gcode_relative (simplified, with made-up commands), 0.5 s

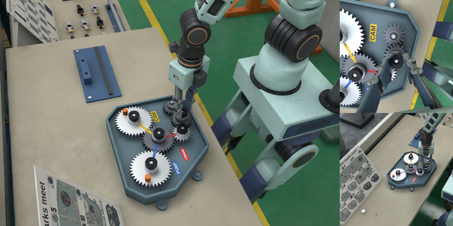R 299 -32 101, 0 0 -100, -91 -41 1, 31. Base. Camera 605 551 828, -27 -60 -75, -94 34 7

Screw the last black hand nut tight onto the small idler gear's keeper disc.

G91 G1 X0.0 Y0.0 Z0.0 A0.0 B0.0 C0.0 S46.0
